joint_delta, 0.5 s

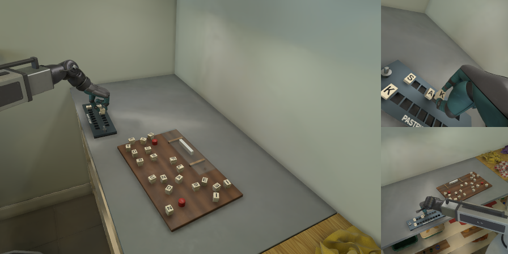R joints -22 86 76 -27 -58 46, 676 188 54, 0 -2 -100, 96 -27 1, 2, tips 16 31 122, 15 64 122, 7 32 70, -8 28 64, -17 31 56. Torso joints 631. Base. Camera 217 -823 654, 60 59 -54, 72 -69 6

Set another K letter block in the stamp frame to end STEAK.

R503497499509506486498t501515495i502486496m500500501r500500499l500500501
